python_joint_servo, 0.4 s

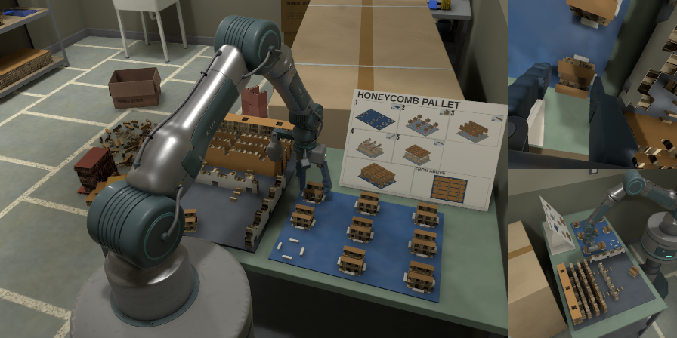R joints 68 55 88 0 36 -12, 257 -572 48, 0 0 -100, 83 56 0, 64. Torso joints 251. Base. Camera -543 114 872, 69 -43 -58, -56 -83 -5
arm.servo_j([1.193, 0.963, 1.542, -0.001, 0.629, -0.216])
arm.gripper.move(0.064)
torso.move(0.251)
base.move(0.000, 0.000, 0.000)

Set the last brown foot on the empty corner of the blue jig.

arm.servo_j([1.132, 0.830, 1.700, -0.006, 0.605, 0.009])
arm.gripper.move(0.066)
